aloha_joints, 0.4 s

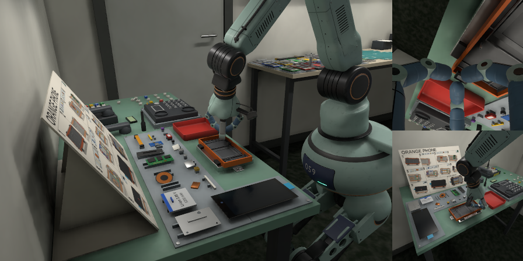R joints -2 8 117 -25 55 19, 361 -71 40, -13 -34 -93, 99 -4 -13, 13, tips 0 -16 134, 12 7 132, -12 6 132. Torso joints 119. Base. Camera 739 673 394, -34 -86 -38, -92 38 -4
[-0.038, 0.134, 2.038, -0.436, 0.958, 0.340, 0.09, 0.000, -0.016, 0.134, 0.012, 0.007, 0.132, -0.012, 0.006, 0.132, 0.119, 0.000, 0.000, 0.000]

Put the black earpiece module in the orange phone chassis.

[-0.054, 0.181, 2.015, -0.467, 0.990, 0.401, 0.08, 0.000, -0.017, 0.134, 0.011, 0.007, 0.132, -0.011, 0.006, 0.132, 0.119, 0.000, 0.000, 0.000]
